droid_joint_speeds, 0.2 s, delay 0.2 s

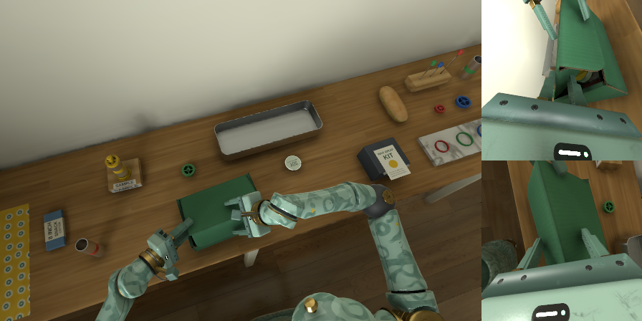R joints 114 9 -72 100 -126 90 -33, 509 127 128, 26 54 -80, 93 7 35, 74. L joints 110 94 -88 129 -52 31 -127, 513 256 123, 57 -77 -28, -39 4 -92, 25. Torso joints 150. Base. Camera 291 159 962, 42 -10 -90, -23 -97 0

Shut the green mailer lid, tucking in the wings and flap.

[0.02, 0.00, 0.02, -0.03, 0.07, -0.01, -0.14, 0.33, 0.01, -0.03, 0.05, -0.03, -0.08, 0.08, 0.14, 0.77, 0.000, 0.000, 0.000, 0.00]
